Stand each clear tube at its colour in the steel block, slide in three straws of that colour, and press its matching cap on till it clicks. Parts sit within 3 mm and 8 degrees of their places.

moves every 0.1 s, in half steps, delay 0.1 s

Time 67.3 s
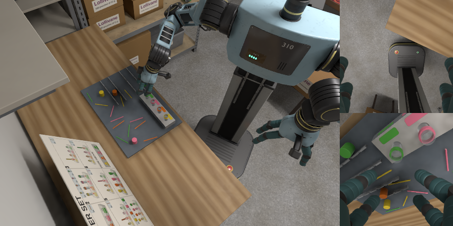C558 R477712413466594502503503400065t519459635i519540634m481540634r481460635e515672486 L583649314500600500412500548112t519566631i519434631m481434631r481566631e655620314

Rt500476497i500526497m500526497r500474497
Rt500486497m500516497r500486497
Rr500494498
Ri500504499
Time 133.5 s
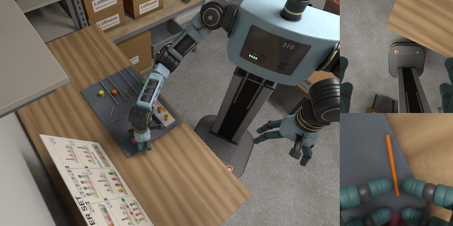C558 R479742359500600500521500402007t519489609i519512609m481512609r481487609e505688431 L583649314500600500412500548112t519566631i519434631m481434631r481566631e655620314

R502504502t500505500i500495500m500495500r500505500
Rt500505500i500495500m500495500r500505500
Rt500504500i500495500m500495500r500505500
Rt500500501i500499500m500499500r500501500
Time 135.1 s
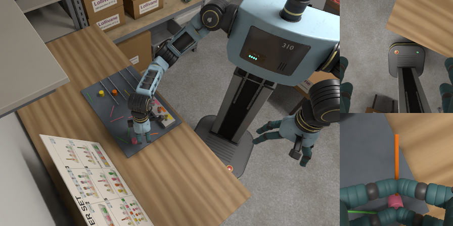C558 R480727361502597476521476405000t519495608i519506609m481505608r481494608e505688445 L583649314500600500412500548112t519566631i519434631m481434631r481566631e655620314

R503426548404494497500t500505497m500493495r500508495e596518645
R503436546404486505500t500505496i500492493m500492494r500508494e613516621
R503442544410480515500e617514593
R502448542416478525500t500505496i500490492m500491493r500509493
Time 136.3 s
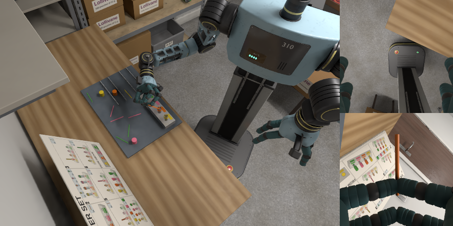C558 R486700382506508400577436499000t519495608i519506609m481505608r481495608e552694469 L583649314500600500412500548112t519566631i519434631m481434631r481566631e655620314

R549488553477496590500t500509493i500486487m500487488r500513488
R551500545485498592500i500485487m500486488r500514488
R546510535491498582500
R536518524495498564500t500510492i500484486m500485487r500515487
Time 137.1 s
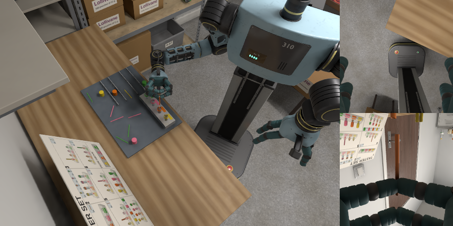C558 R497703391506500400600500506000t519495608i519506609m481505608r481495608e566693467 L583649314500600500412500548112t519566631i519434631m481434631r481566631e655620314

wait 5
R500500502
hold
hold
R502500502
R504504504
R508506506
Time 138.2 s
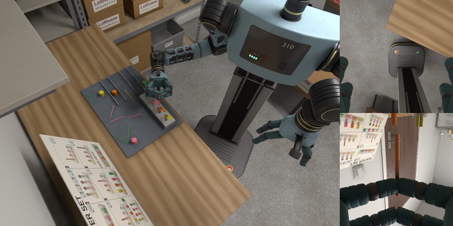C558 R497703391506500400600500506000t519495608i519506609m481505608r481495608e566693466 L583649314500600500412500548112t519566631i519434631m481434631r481566631e655620314

R508508506
R506510504e508502492
R504512502
R500514500
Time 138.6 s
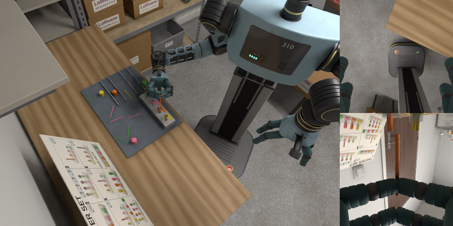C558 R498705392506500400600500506000t519495608i519506609m481505608r481495608e567693466 L583649314500600500412500548112t519566631i519434631m481434631r481566631e655620314

R498514498
R498514500
R498514500
R500512502
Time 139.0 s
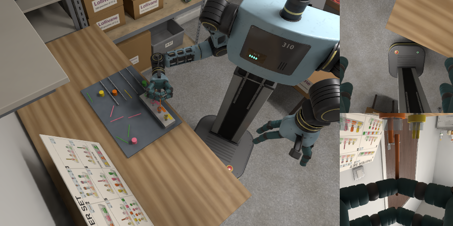C558 R497707391507500400600500507000t519495608i519506609m481505608r481495608e567694465 L583649314500600500412500548112t519566631i519434631m481434631r481566631e655620314

R500512502
R502514502
R502514502
R502514502
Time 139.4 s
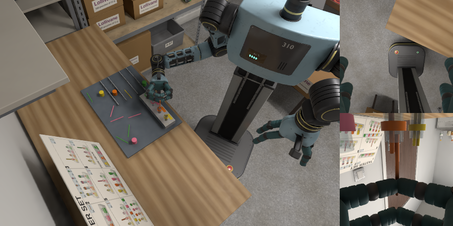C558 R497710391507500400600500507000t519495608i519506609m481505608r481495608e566694465 L583649314500600500412500548112t519566631i519434631m481434631r481566631e655620314

R502514504502500500500
R502514504
R502514504
R502512502
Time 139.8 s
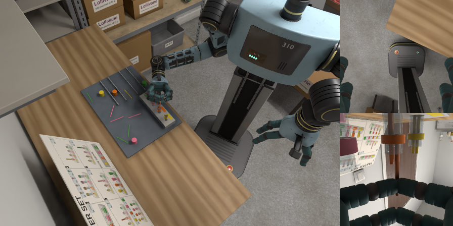C558 R498712392507500400600500507000t519495608i519506609m481505608r481495608e566694464 L583649314500600500412500548112t519566631i519434631m481434631r481566631e655620314

R502508502
hold
R500502502
hold
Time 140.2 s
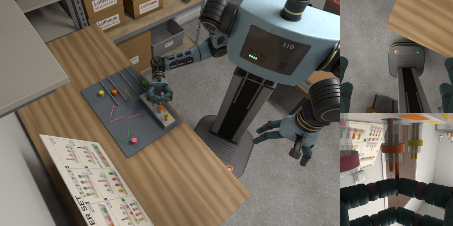C558 R498714392507500400600500507000t519495608i519506609m481505608r481495608e566694464 L583649314500600500412500548112t519566631i519434631m481434631r481566631e655620314

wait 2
Rt500506496i500490492m500491493r500509493
Rt500501499i500499499m500499499r500501499
Rt500498500i500502500m500502500r500498500
Rt500496500i500504500m500504500r500496500
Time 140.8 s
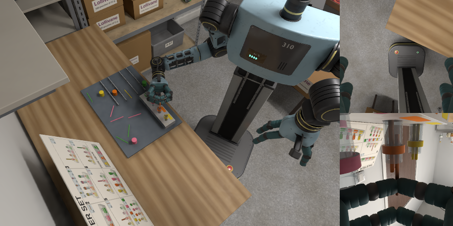C558 R497714392507501400600500507000t519495608i519506609m481506609r481494609e566694464 L583649314500600500412500548112t519566631i519434631m481434631r481566631e655620314

Rt500490500i500510500m500508500r500492500
Rm500508500r500492500
hold
hold
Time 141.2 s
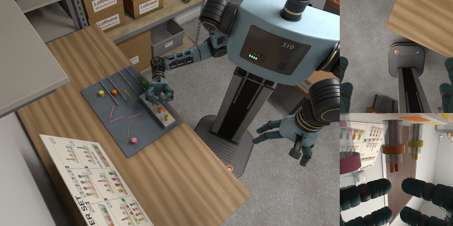C558 R497714392507501400600500507013t519486608i519515609m481514609r481486609e566694464 L583649314500600500412500548112t519566631i519434631m481434631r481566631e655620314

Rt500499501i500501500m500502500
hold
R502498502
R502494502
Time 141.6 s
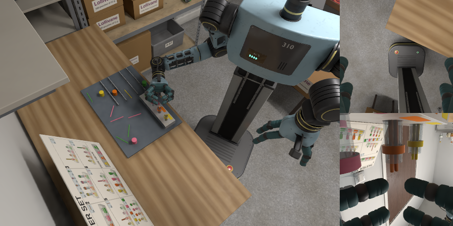C558 R497714392507501400600500507015t519485609i519516609m481515609r481485609e566694464 L583649314500600500412500548112t519566631i519434631m481434631r481566631e655620314

hold
R502494500
R500494500
hold
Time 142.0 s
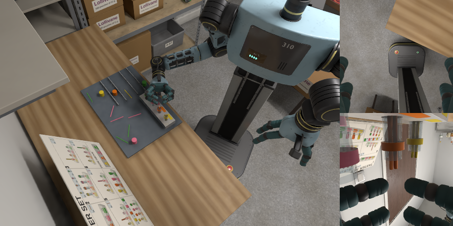C558 R498713392507501400600500507015t519485609i519516609m481516609r481485609e566694465 L583649314500600500412500548112t519566631i519434631m481434631r481566631e655620314

R500498502
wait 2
R502492502
R500484500
R494480498510502494500
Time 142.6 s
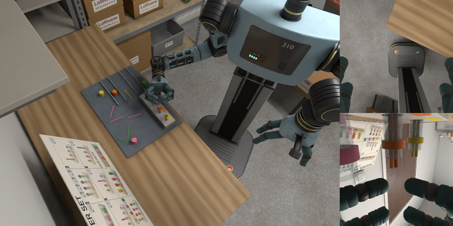C558 R497712392507501400600500507015t519485609i519516609m481516609r481485609e566694465 L583649314500600500412500548112t519566631i519434631m481434631r481566631e655620314

R486480494522502486500
R474486488540504474500e470492532
R462490482554508463500e446492543
R454496479562512459500e427492545
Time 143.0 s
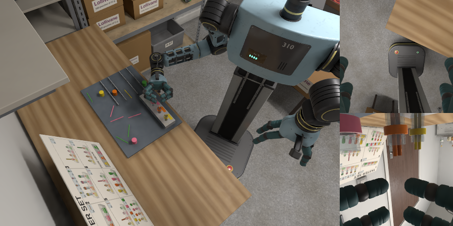C558 R495710390506515401599489505015t519485609i519516609m481516609r481485609e562693470 L583649314500600500412500548112t519566631i519434631m481434631r481566631e655620314

R450498479566516457500e408490541
R448504479566522459500e394490529
R448508479568526461500e384492515
R444512479570532463500
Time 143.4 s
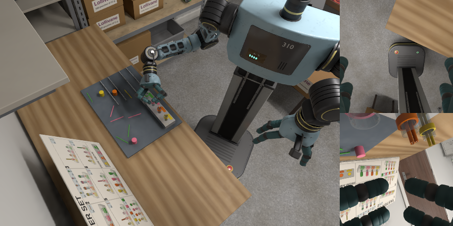C558 R486711386506549413593466488015t519485609i519516609m481516609r481485609e545691475 L583649314500600500412500548112t519566631i519434631m481434631r481566631e655620314

R442516481572538463500
R438522481576544465500
R436526483578550469500
R434532485580554475500
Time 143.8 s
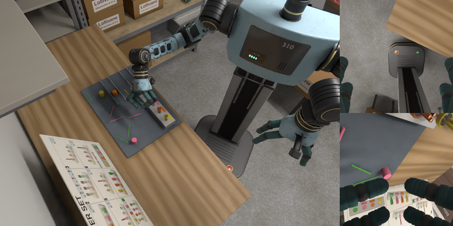C558 R476716383505579439579459454015t519485609i519516609m481516609r481485609e521689470 L583649314500600500412500548112t519566631i519434631m481434631r481566631e655620314

R436538489580556483500e379470409
R438546491578558489500e399470401
R446554493572554495500e413464405
R458558496554542499500e439472423
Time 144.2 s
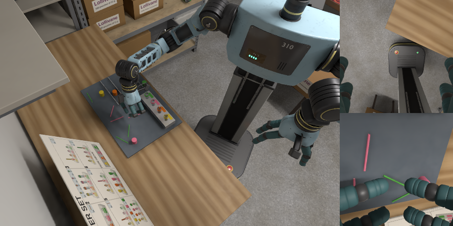C558 R465724381502598479554481418015t519485609i519516609m481516609r481485609e503684455 L583649314500600500412500548112t519566631i519434631m481434631r481566631e655620314

R470560500536528502500
R486552500518516502500
R496540500
R502522500
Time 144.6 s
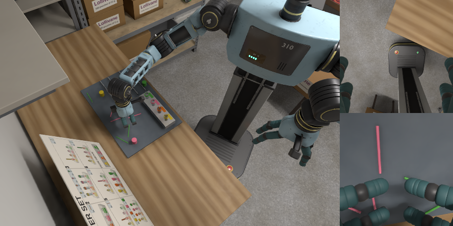C558 R460733382500600500540500408015t519485609i519516609m481516609r481485609e499682447 L583649314500600500412500548112t519566631i519434631m481434631r481566631e655620314

R504510500
hold
hold
hold
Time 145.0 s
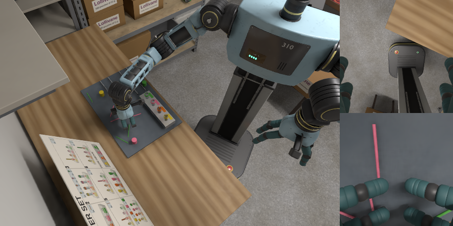C558 R460735381500600500540500408015t519485609i519516609m481516609r481485609e499683447 L583649314500600500412500548112t519566631i519434631m481434631r481566631e655620314

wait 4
R504498500
hold
hold
hold
R502488502
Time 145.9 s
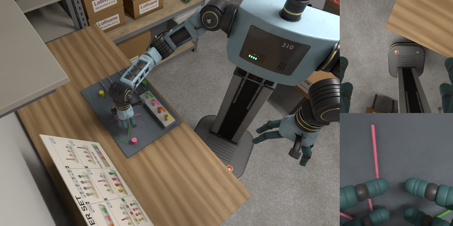C558 R460735381500600500540500408015t519485609i519516609m481516609r481485609e499683447 L583649314500600500412500548112t519566631i519434631m481434631r481566631e655620314

R502478502500496500500
R504474500500480500500
R508476498500458500500
R514480498500432500500
